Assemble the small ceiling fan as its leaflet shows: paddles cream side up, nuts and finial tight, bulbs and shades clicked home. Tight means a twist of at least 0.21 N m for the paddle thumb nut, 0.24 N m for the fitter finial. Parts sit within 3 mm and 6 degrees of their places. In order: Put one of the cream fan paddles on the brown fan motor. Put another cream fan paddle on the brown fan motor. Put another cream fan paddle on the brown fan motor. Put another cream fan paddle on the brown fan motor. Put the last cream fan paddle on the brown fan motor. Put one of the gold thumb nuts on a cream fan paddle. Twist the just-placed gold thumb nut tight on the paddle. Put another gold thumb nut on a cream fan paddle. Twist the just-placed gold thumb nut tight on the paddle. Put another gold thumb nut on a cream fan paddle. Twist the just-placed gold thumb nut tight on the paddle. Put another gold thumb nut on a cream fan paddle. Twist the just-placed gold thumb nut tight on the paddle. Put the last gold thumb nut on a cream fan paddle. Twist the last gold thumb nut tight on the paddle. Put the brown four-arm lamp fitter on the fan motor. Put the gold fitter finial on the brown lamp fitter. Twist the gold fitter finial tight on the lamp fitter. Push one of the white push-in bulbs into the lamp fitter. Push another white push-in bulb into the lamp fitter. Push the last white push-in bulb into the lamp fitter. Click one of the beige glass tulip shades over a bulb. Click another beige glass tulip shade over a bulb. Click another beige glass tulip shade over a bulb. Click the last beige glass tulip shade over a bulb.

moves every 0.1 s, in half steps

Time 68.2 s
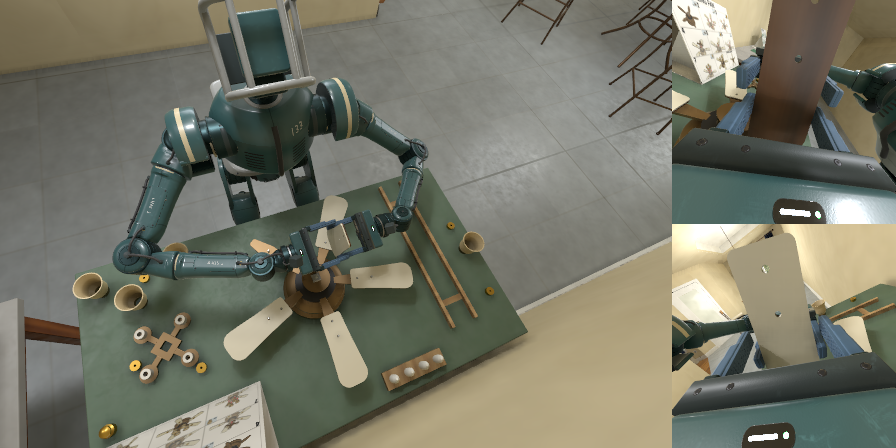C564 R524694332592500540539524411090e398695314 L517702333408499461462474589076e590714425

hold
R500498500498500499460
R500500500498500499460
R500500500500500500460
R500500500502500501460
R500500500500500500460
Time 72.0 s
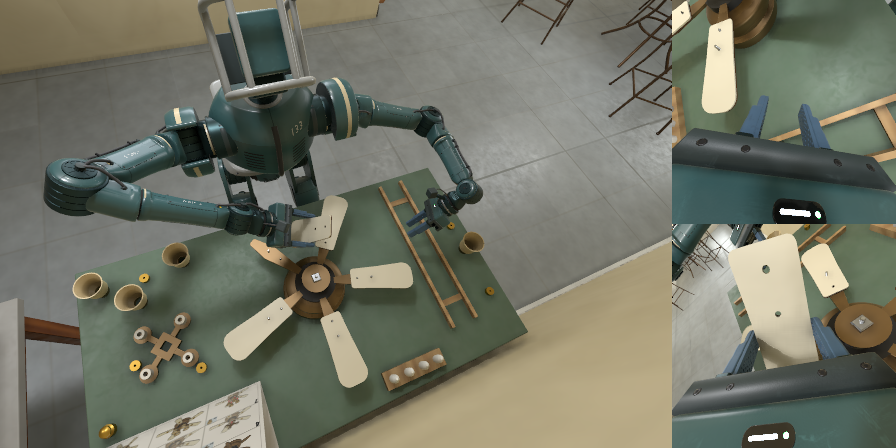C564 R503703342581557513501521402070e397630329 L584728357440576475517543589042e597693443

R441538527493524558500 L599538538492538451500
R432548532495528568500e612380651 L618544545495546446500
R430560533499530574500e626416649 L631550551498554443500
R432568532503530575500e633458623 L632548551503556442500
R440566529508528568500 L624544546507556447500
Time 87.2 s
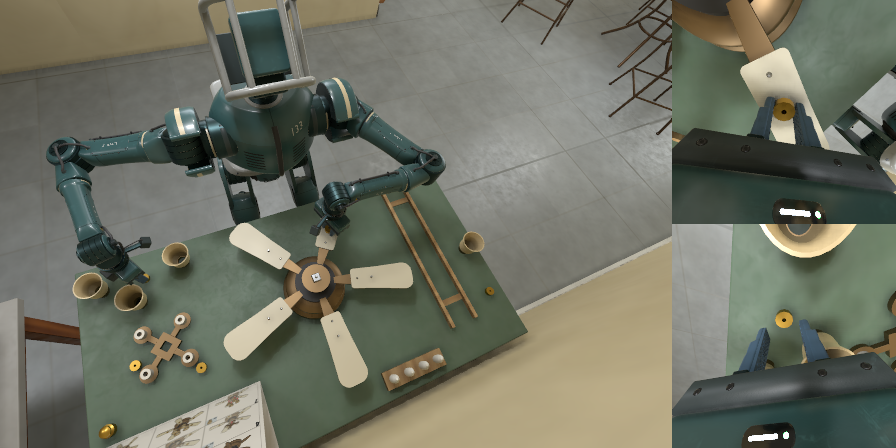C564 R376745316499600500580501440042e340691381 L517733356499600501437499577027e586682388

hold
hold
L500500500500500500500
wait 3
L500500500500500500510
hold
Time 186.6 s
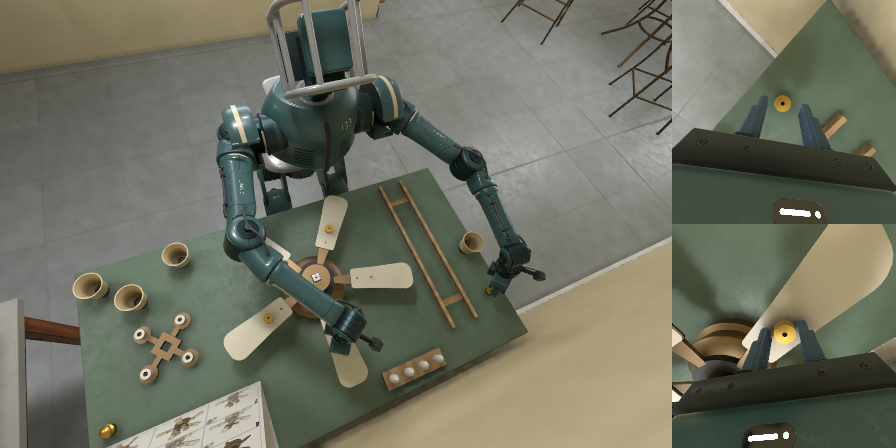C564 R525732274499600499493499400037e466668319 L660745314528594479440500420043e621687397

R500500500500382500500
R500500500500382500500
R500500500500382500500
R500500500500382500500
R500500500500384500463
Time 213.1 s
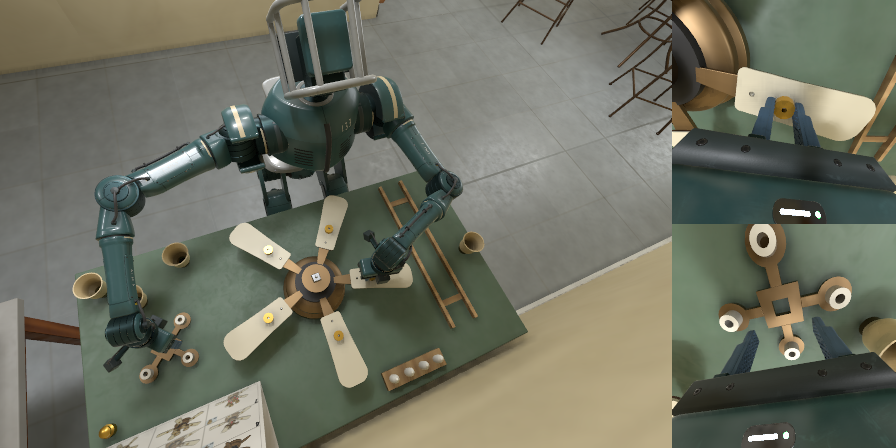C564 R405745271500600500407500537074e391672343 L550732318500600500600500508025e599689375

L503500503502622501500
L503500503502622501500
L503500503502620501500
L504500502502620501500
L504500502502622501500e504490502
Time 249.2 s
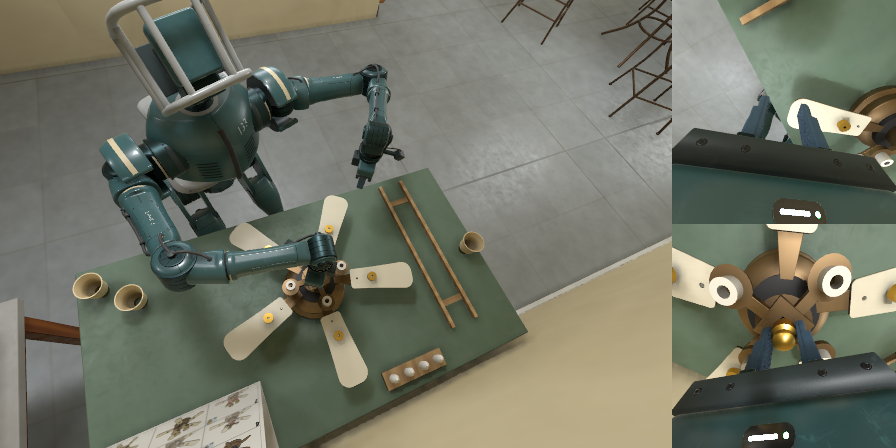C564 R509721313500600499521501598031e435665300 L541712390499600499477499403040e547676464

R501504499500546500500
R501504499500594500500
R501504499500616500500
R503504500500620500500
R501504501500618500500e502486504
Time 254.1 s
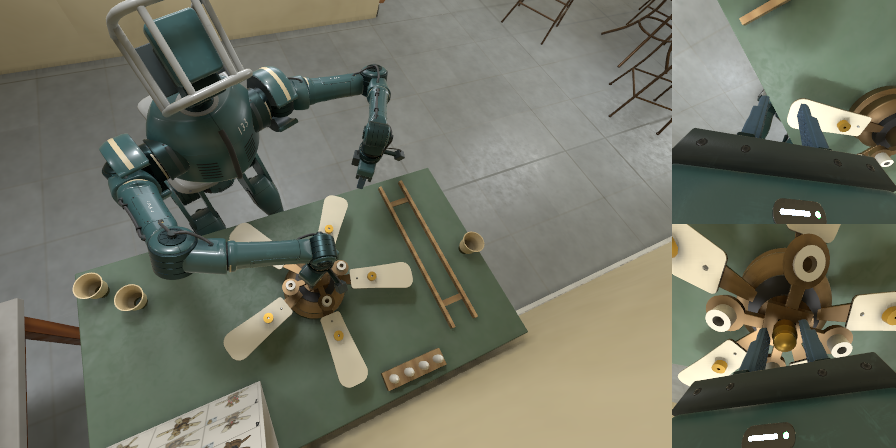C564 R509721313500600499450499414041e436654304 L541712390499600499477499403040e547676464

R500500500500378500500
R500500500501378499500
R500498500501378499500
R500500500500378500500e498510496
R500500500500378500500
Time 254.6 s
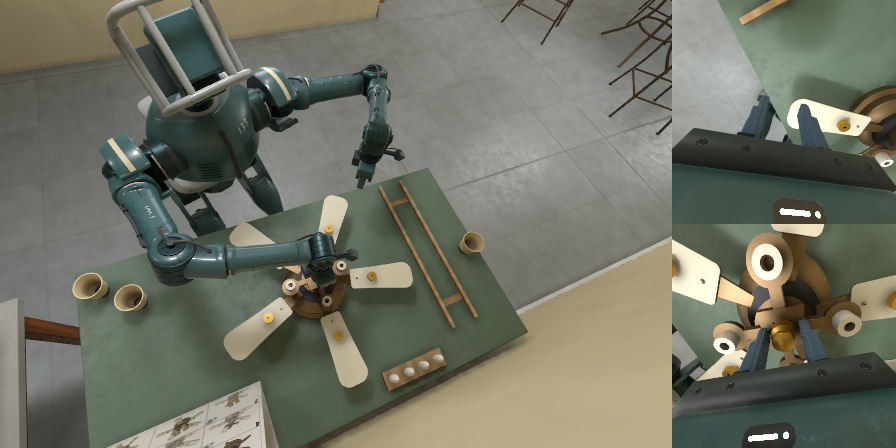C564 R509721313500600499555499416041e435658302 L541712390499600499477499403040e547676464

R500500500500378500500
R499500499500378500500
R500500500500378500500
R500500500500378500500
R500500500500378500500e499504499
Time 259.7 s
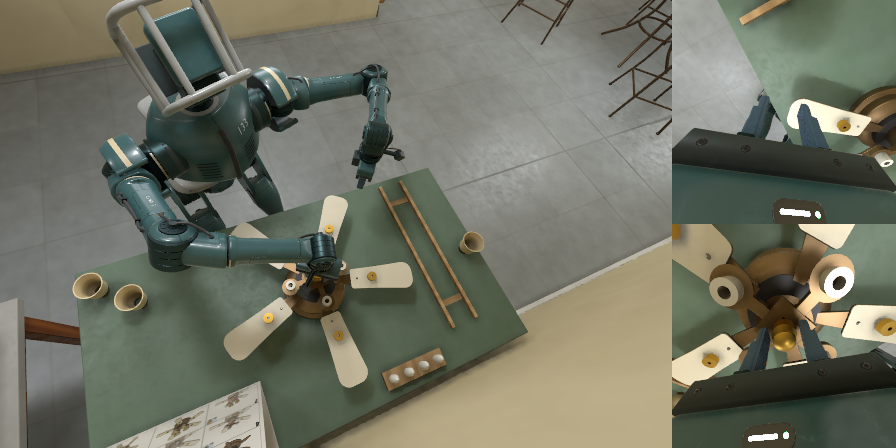C564 R509721313500600499400500509041e436650306 L541712390499600499477499403040e547676464

R500500500499382499500
R500500500499384499500
R500500500500382500500e498512493
R500500500500382500500
R500500500500382500500
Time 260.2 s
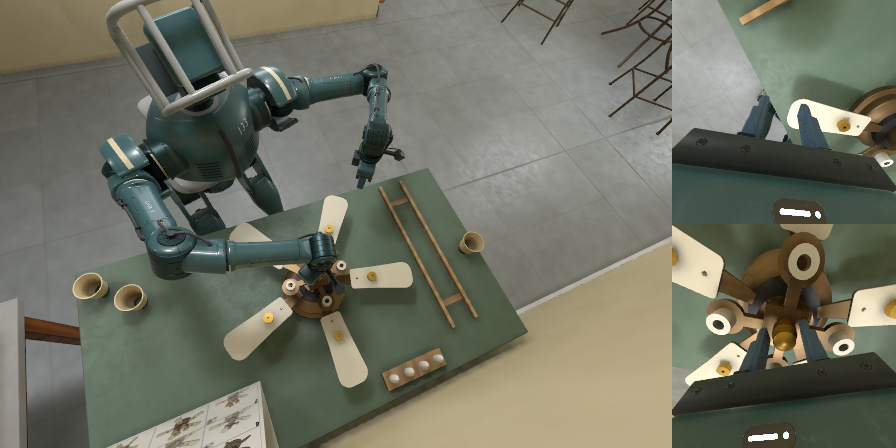C564 R509721313500600499443499418041e436654304 L541712390499600499477499403040e547675464

R500500500500382500500
R500500500500382500500
R500500500500382500500
R500502500500382500500
R501500499500380500500
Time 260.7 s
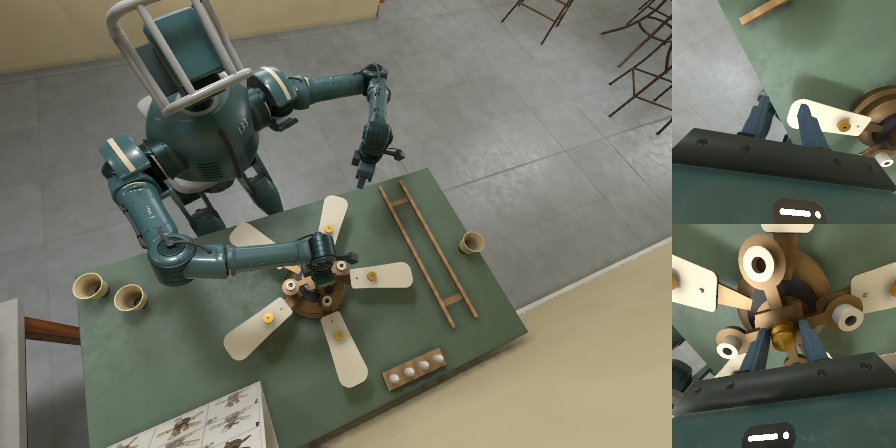C564 R509721313500600499545499411041e435659302 L541712390499600499477499403040e547675464

R500500500500382500500e500510497
R500500500500382500500
R500498500500382500500
R500500500500382500500
R500502500500382500500
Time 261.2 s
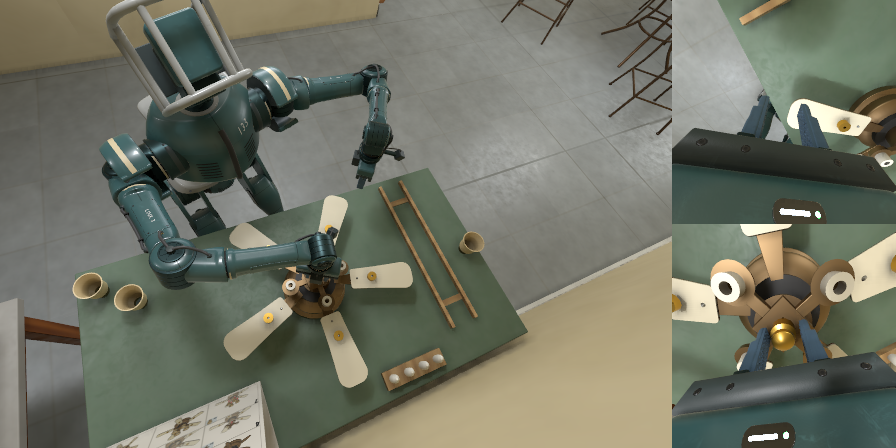C564 R509721313500600499600500497041e435662301 L541712390499600499477499403040e547676464

R500500500500388500460e503504500
R500500500500428500500
R500500500500472500500
R501500501
R501500501500508500500
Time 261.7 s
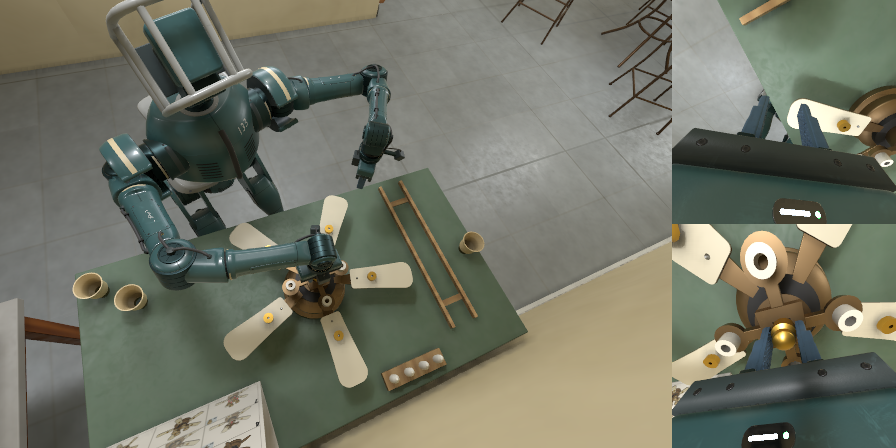C564 R509721313500600499592500538031e435662301 L541712390499600499477499403040e547676464

R501500501500548500500
R501500501500592500500
R501500501500614500500
R501500501500618500500
R501500501500620500500
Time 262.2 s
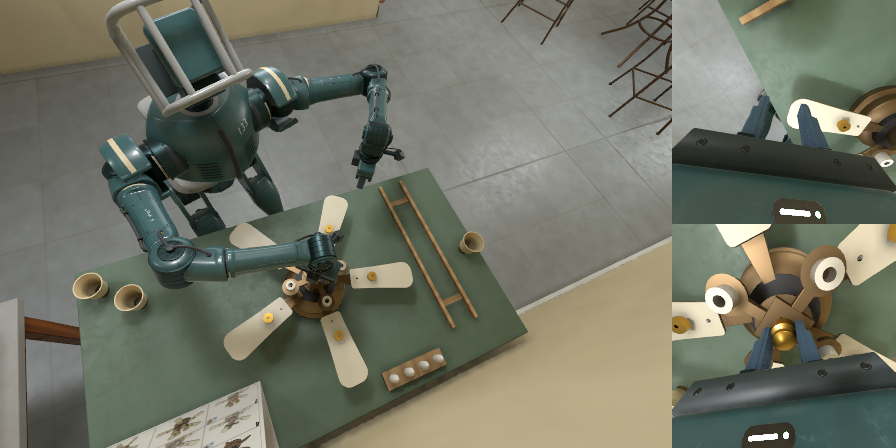C564 R509721313500600499589499455031e435661301 L541712390499600499477499403040e547676464

R501500501500620500500
R503500500500618500500e502482507
R503500500500620500500
R503500500500620500500
R503500500500618500500
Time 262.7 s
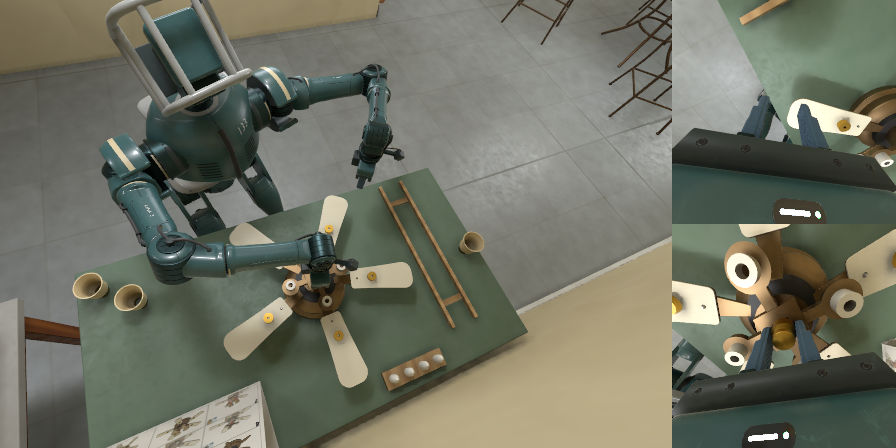C564 R509721313500600499505499400031e435657302 L541712390499600499477499403040e547676464

R503502500500622500500
R503502500500620500500
R504502498500620500500
R504502498500620500500e503480511
R504502498499620499500
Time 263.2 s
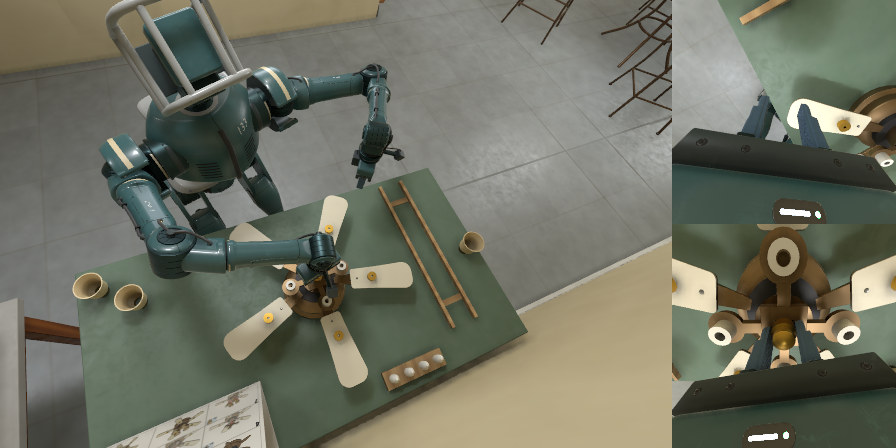C564 R509721313500600499414500449031e436654304 L541712390499600499477499403040e547676464

R503502497499618499500
R503502497500620500500
R503502497500620500500
R503502497500622500500
R501502499500620500500
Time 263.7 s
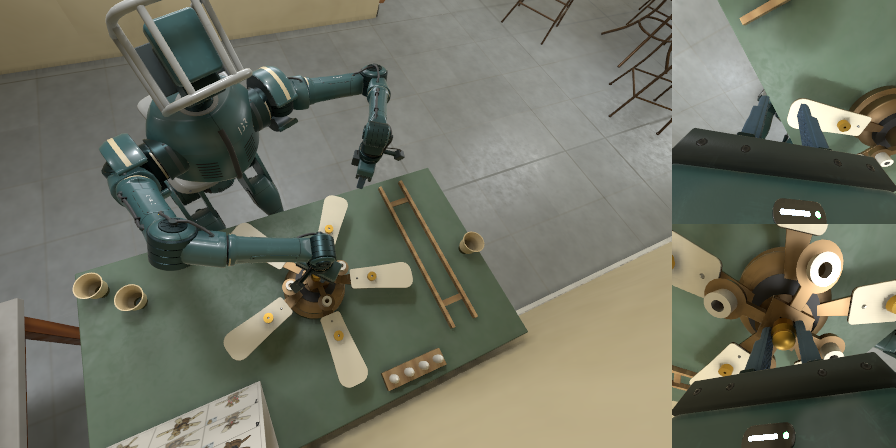C564 R509721313500600499414501551031e437649307 L541712390499600499477499403040e547676464

R500502497500618500500e506474520
R500502497500612500500
R500502497499572501500
hold
hold
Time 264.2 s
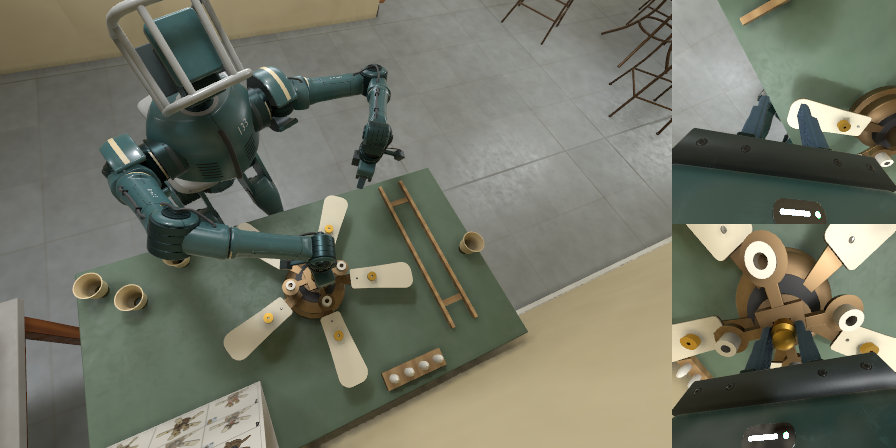C564 R509721313500600499461501592031e438645310 L541712390499600499477499403040e547676464

R500502497500500500500
R500502497500500500510
hold
hold
hold
R500498503500492500500
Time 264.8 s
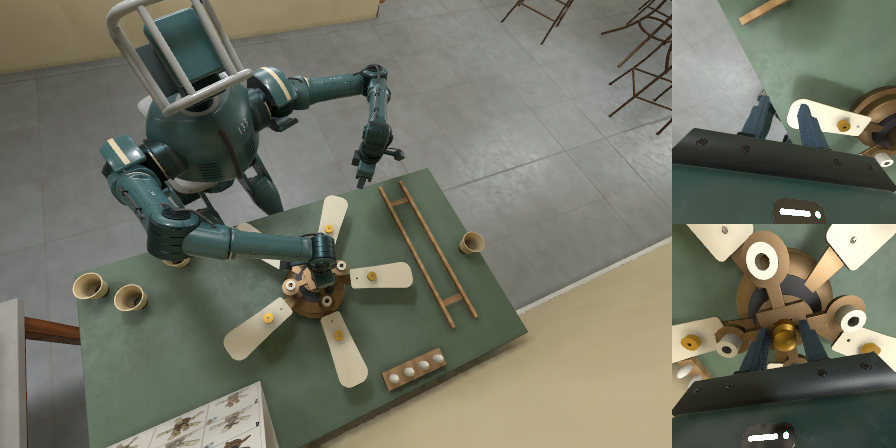C564 R509722312500600499462501592041e438645310 L541712390499600499477499403040e547676464

R500500503500452500500
R500500500500408500500
R500500500500386500500
R500500500500384500500
R500500500500382500500
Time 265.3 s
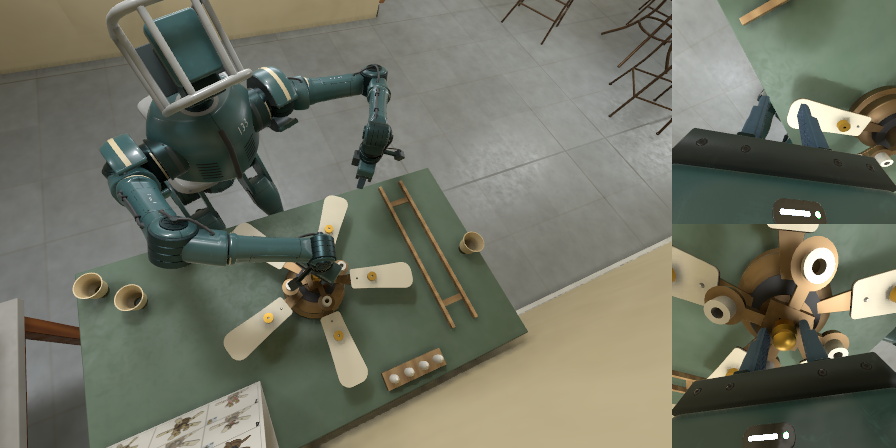C564 R509721313500600499409500540041e437649307 L541712390499600499477499403040e547676464

R500500500500382500500
R500500500500382500500
R500500500500382500500
R500500500500384500500
R500500500500382500500
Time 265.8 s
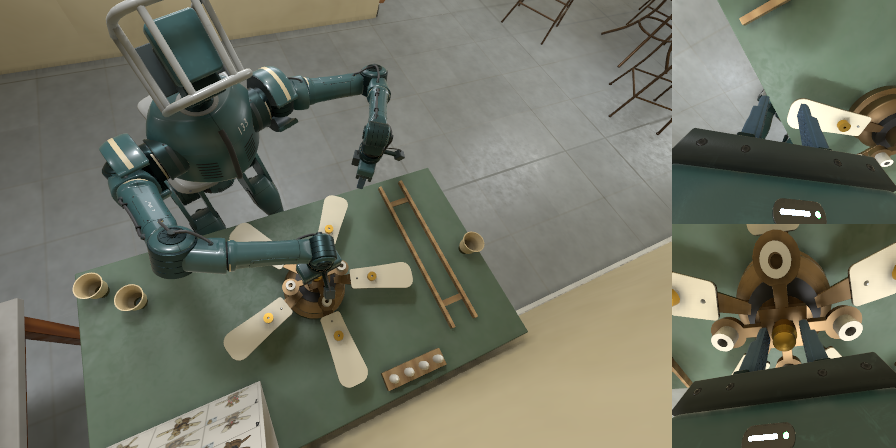C564 R509721313500600499421499439041e436654304 L541712390499600499477499403040e547676464

R500500500500382500500e501510496
R500500500500382500500
R501500499500382500500
R500500500500382500500
R500500500500382500500
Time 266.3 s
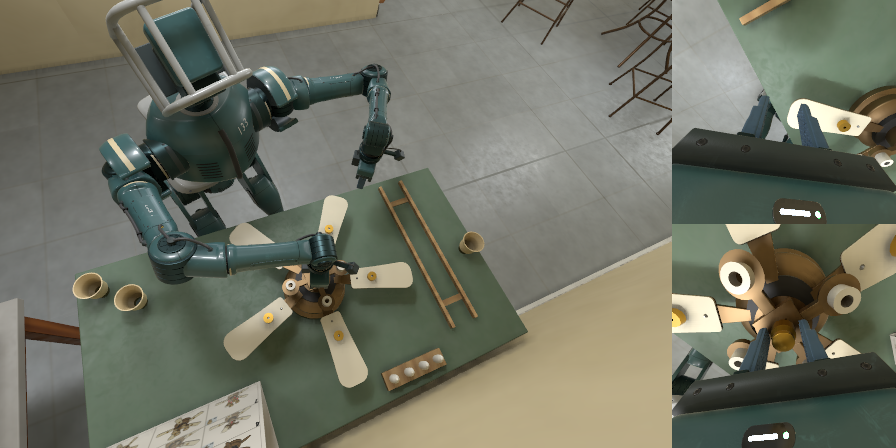C564 R509721313500600499516499401041e436658302 L541712390499600499477499403040e547676464

R501500501500382500500
R500500500500382500500
R500502500500384500500
R500500500500382500500e501506499
R500500500501382501500
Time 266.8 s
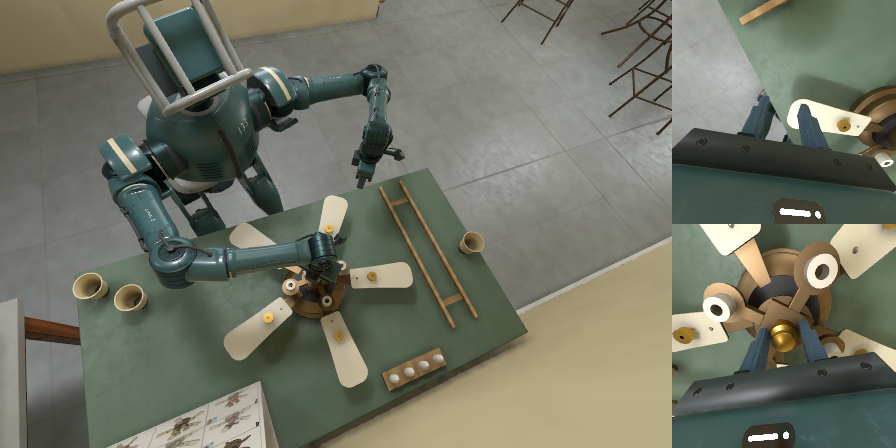C564 R509722313500600499594499466041e435661301 L541712390499600500477499403040e547676464

R500498500500382500500
R500502500500388500460
R500500500500428500500
R500500500
R501500501500496500500
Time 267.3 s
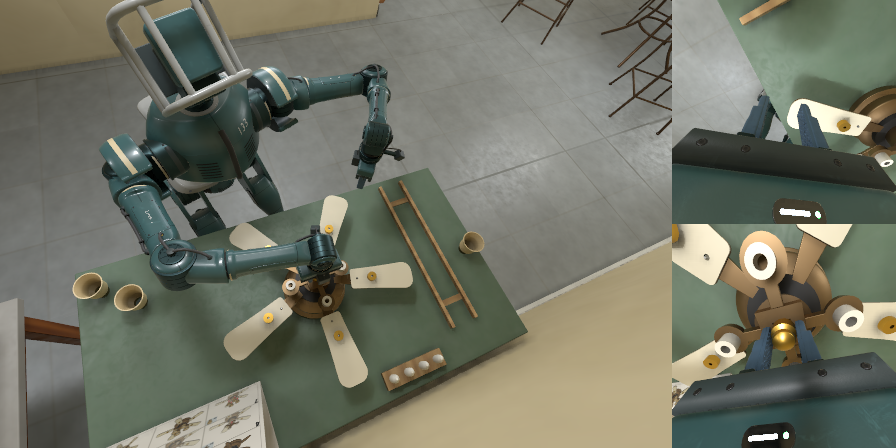C564 R509721313500600499592500539031e435663301 L541712390499600499477499403040e547676464

R501500501500508500500
R501500501500548500500
R501500501500592500500
R501500501500614500500
R501500501500618500500e503484506
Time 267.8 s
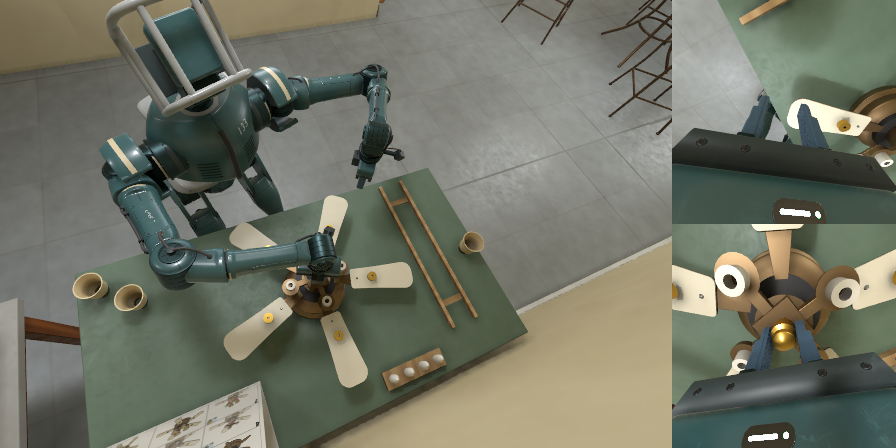C564 R509722313500600499599500486031e435662301 L541712390499600499477499403040e547676464

R501500501500618500500
R501500501500620500500
R503500500500622500500
R503500500500620500500
R503500500500620500500
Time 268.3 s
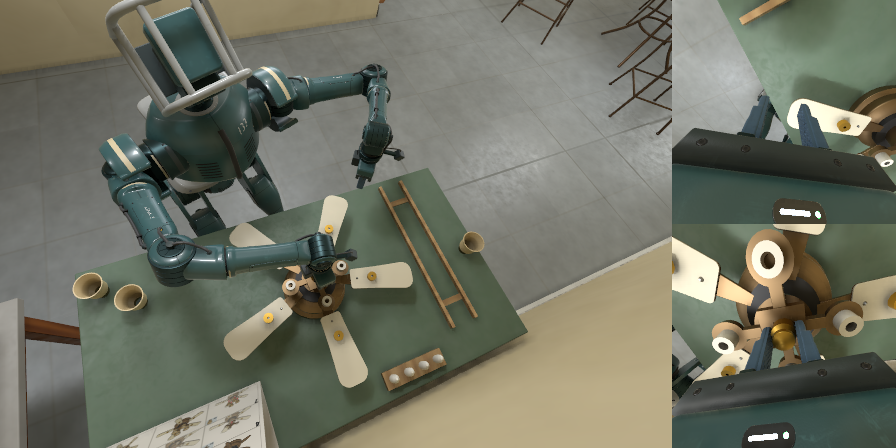C564 R509722313500600499536499407031e435659302 L541712390499600499477499403040e547676464

R503500500500620500500e503480508
R503500500500620500500
R503500500500620500500
R503500500500620500500
R504500498500620500500
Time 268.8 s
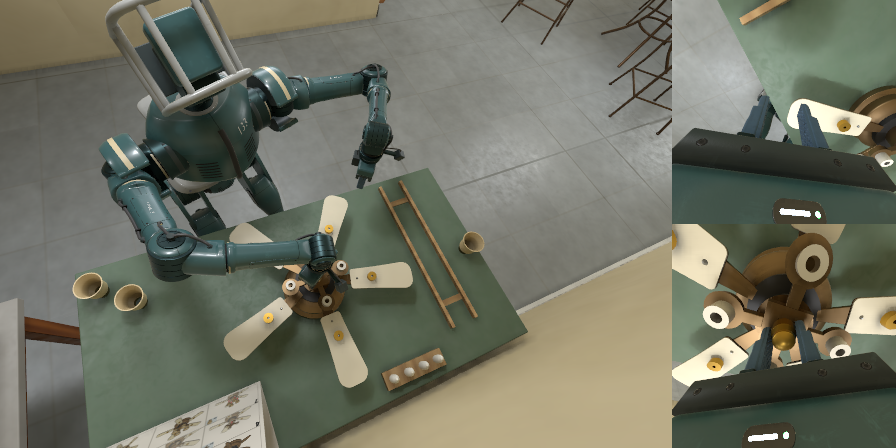C564 R509722313500600499435499424031e436655303 L541712390499600499477499403040e547675464

R503500497500620500500
R503500497499620499500
R503500497500618500500e503476514
R503500497500616500500
R501500499499592501500
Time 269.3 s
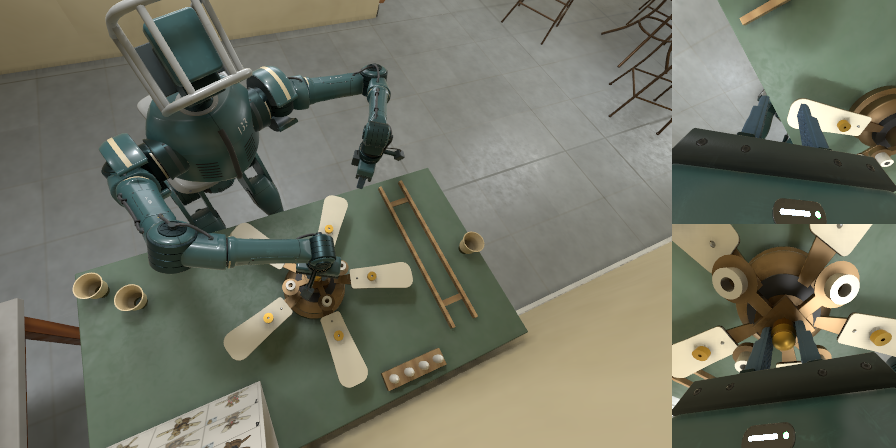C564 R509722313500600500402500518031e436650306 L541712390499600499477499403040e547676464

R501500499499564501500
R501500499500536500500
hold
R501500499
hold
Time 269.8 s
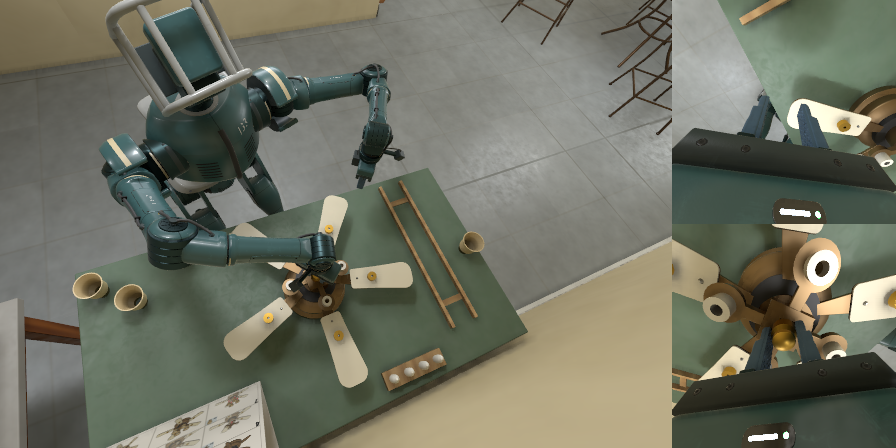C564 R509722313500600499411500546031e437649307 L541712390499600499477499403040e547675464

R501500499500504500500
R501500499500514500500
R501500499500522500500
R501500499500518500500
hold
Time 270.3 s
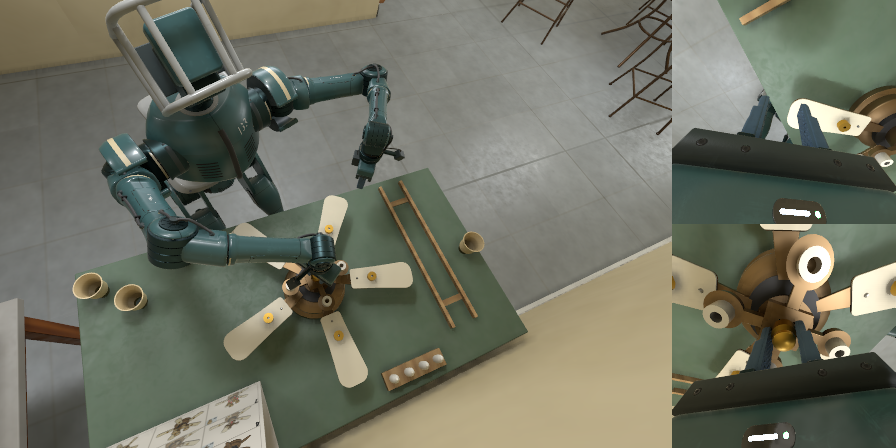C564 R509722313500600500417500555031e437648307 L541712390499600499477499403040e547675464

hold
R503500500499520499500
R503500500499536499500
R501500499500530500500
R501500499500514500500
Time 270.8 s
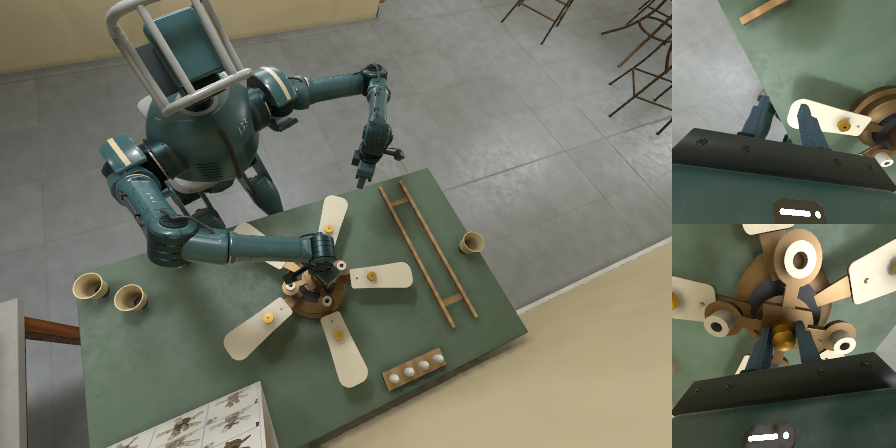C564 R509722313500600499427501568030e437647308 L541712390499600499477499403040e547675464

hold
hold
R501500499500514500500
R501500499500522500500
R501500499500518500500
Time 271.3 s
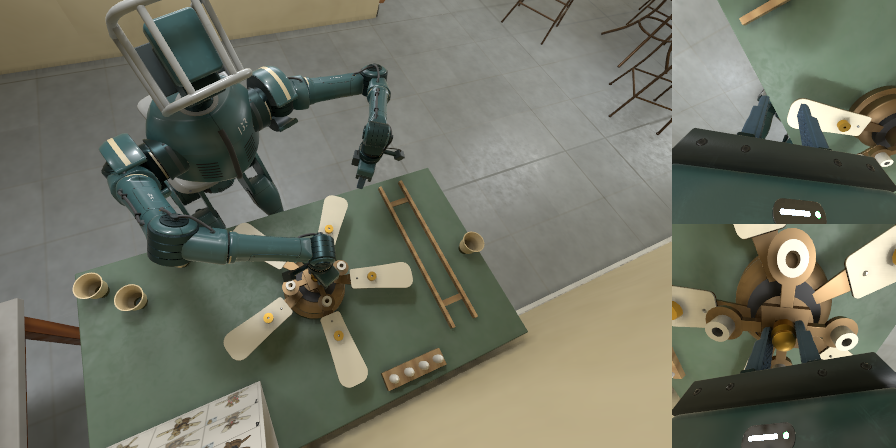C564 R509722313500600499433500574031e437647308 L541712390499600499477499403040e547675464

hold
hold
R501500499499504499513
hold
hold
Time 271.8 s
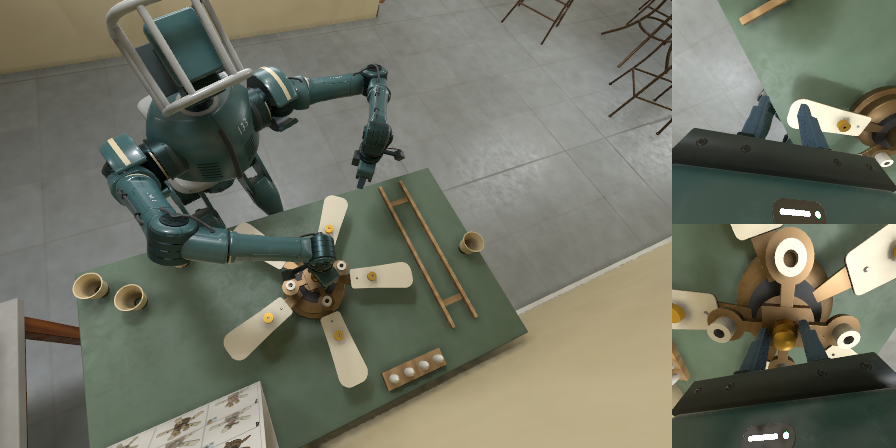C564 R509722313501600499435501576043e437647308 L541712390499600499477499403040e547675464

hold
hold
hold
R500494500 L500480500
R500486500 L500464500
R500474500 L500472500
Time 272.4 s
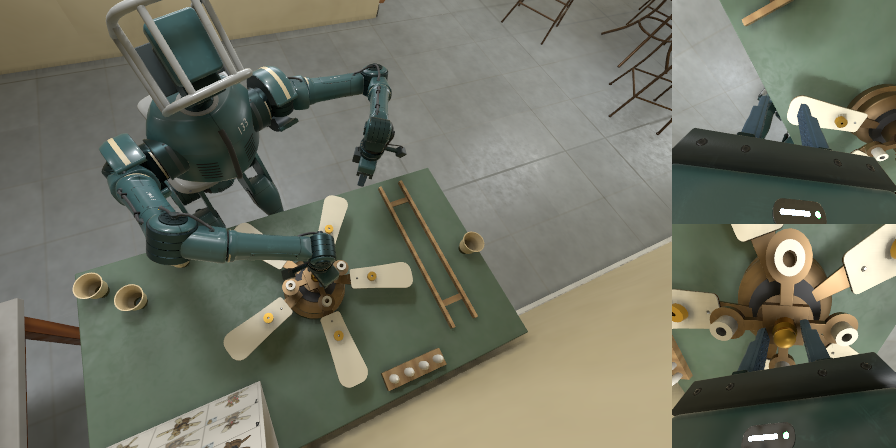C564 R509720313500600499435501576043e437646309 L541707390500600499477499403040e547675463

R497466500
R491458498
R477456492501496501500 L500500500
R453464481501492501500
R427476470500488500500
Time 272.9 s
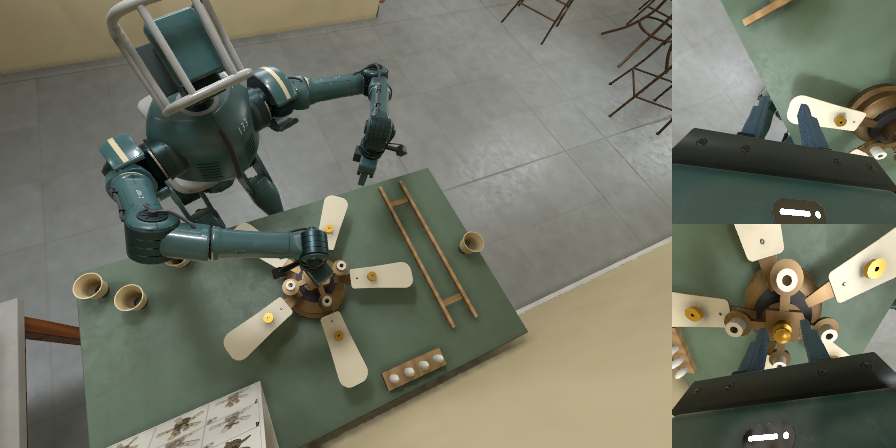C564 R502710310500600499432501574043e431641307 L541707390499600499477499403040e547674463

R402490461500486500500
R385498456500484500500
R376502454500482500500
R374502454501480501500
R375504453500480503500
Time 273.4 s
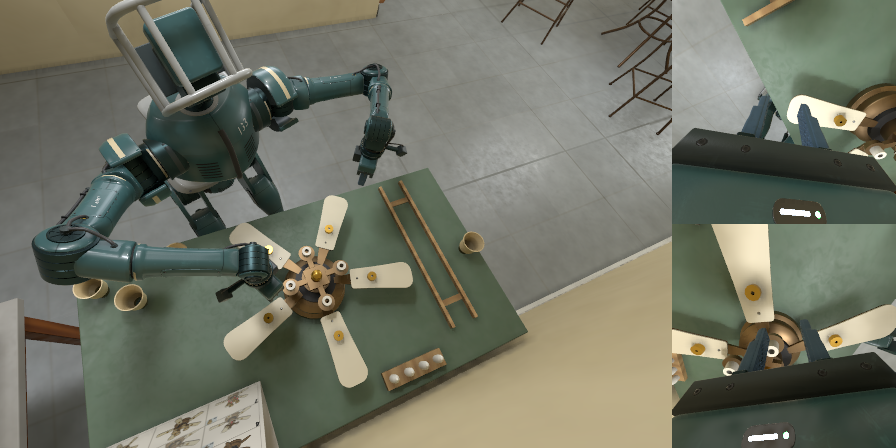C564 R471709299501600499421501562043e401637296 L541707390499600499477499403040e547674463

R375504453500480503500e372530474
R375504453501482501500e368544481
R374504451500482500500e365558490
R375504453499482501500e371566501
R379502454499482501500
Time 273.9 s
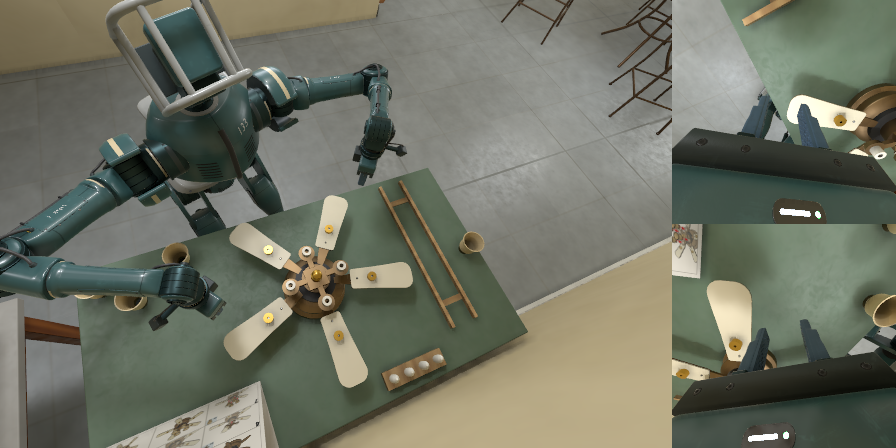C564 R439710287501600499412501548043e367649292 L541707390499600499477499403040e547674463

R389502458500482503500
R407502463500484503500
R434502472500490503500
R457502482500494503500
R478500491
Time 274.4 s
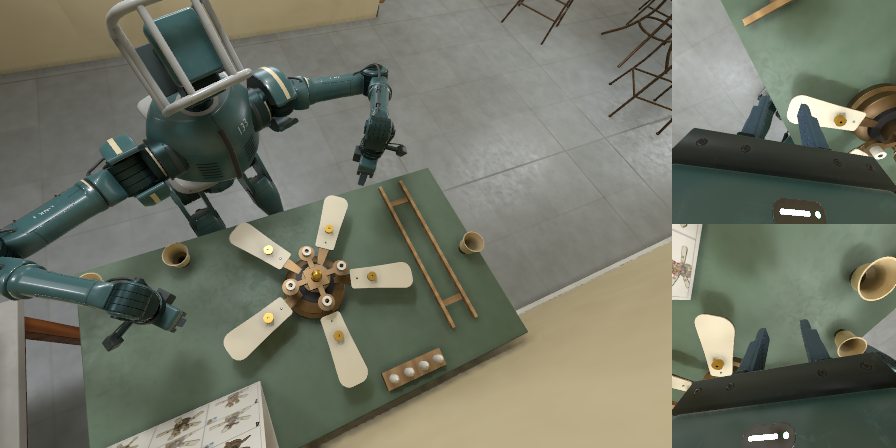C564 R420711280500600500408500538043e347662298 L541707390499600499477499403040e547674463

hold
hold
hold
B500500498
B499502493
B498504486
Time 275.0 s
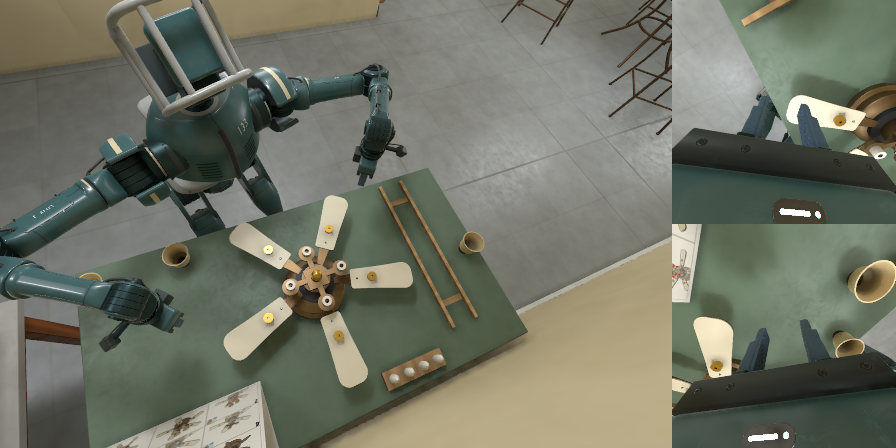C564 R419711280500600500408500539043e346662299 L541707390499600500476499403040e548674462

B496507478
B495508471
B494510463
B494512457
B493515450
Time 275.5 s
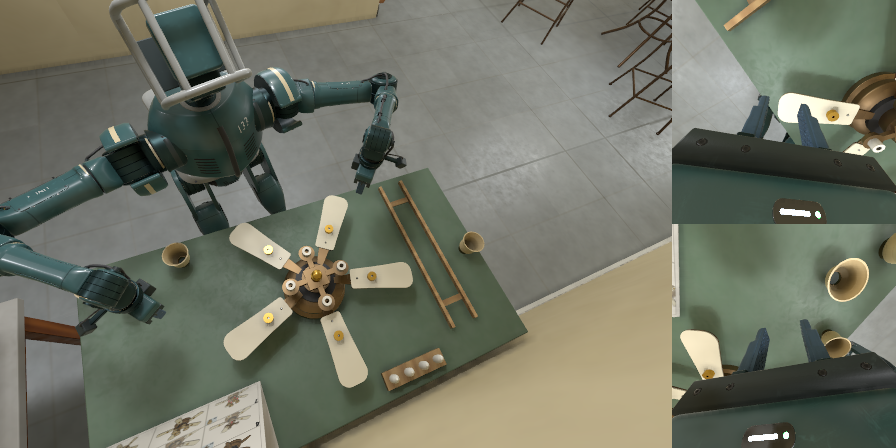C564 R405711286500600500413500550043e336662313 L540707381499600500465499406040e555674452

B492517444
B491518438
B490519432
B489521427
B489522424
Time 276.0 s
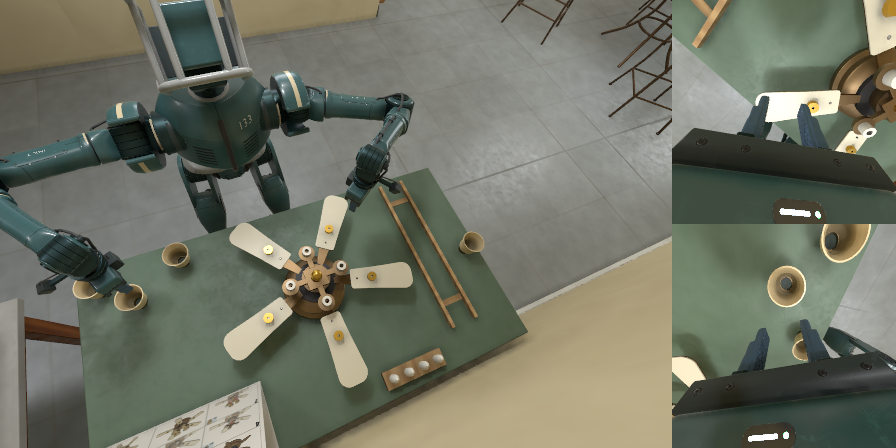C564 R382711304500600500427500568043e320663346 L534707365499600500444500417040e566674430

B489523422
B489524417
B488525415
B488525414
B488525414
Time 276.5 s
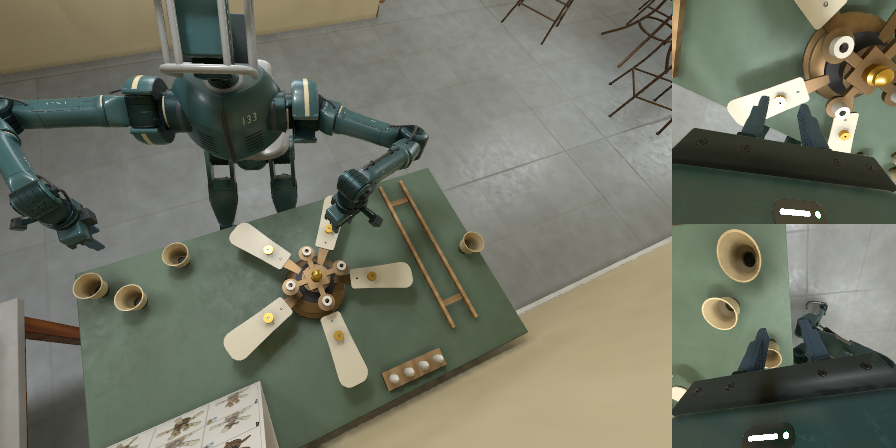C564 R359711333500600500451500587043e312663392 L522707346499600500422499437040e572674399

B488525414
B488526413
B488525415
B489524416
B489523420
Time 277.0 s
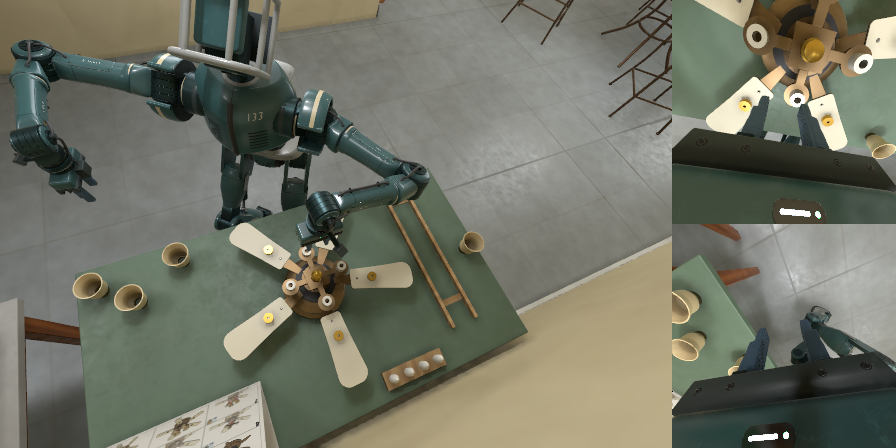C564 R345711370500600500480500598043e319663440 L505707331499600500406499465040e568674366

B489522424
B489521427
B490520432
B491519436
B492517442
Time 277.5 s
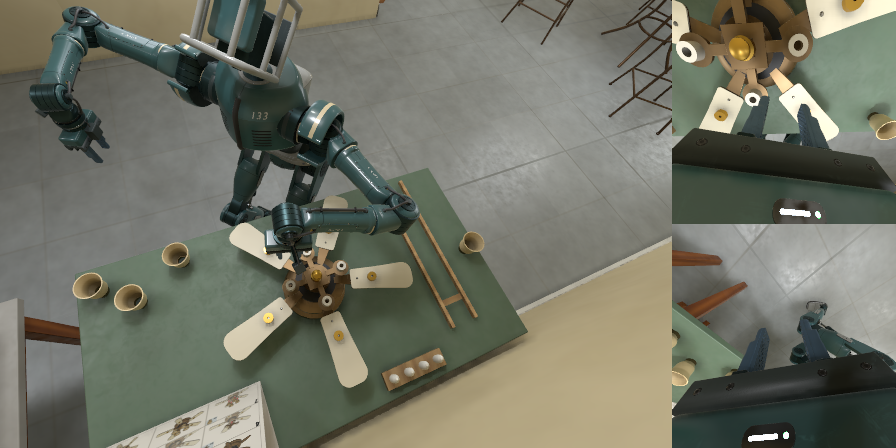C564 R343711402500600500506500600043e336663477 L487707324499600500401500490040e557674341

B493515448
B493513454
B494511461
B495509468
B496507476
